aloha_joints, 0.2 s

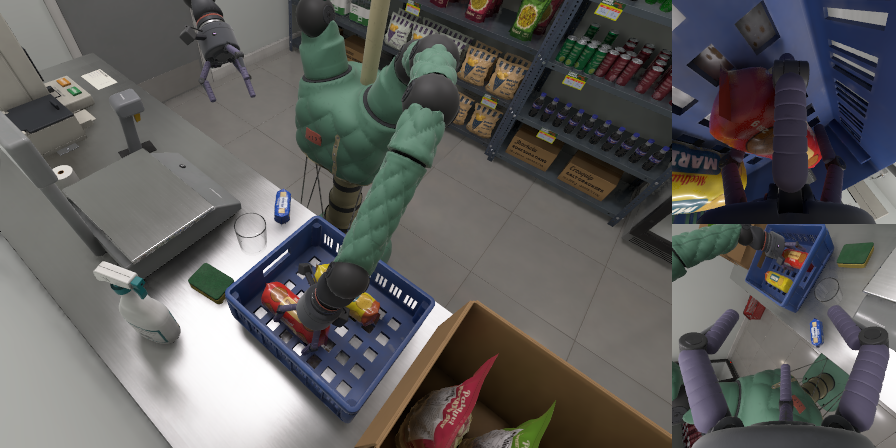R joints 0 -5 23 117 58 41 78, 456 -34 349, 29 79 -54, 85 -47 -22, 102. L joints 24 50 15 61 4 38 59, 675 361 33, 27 -26 -93, 96 0 27, 95. Torso joints 353. Camera 898 579 832, -51 -35 -79, -64 76 8
[0.421, 0.866, 0.263, 1.063, 0.062, 0.668, 1.027, 0.93, -0.005, -0.084, 0.398, 2.036, 1.010, 0.711, 1.369, 1.00, 0.353]

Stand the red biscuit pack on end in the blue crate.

[0.417, 0.833, 0.263, 1.084, 0.059, 0.678, 1.031, 0.69, -0.005, -0.085, 0.398, 2.037, 1.010, 0.711, 1.369, 1.00, 0.353]
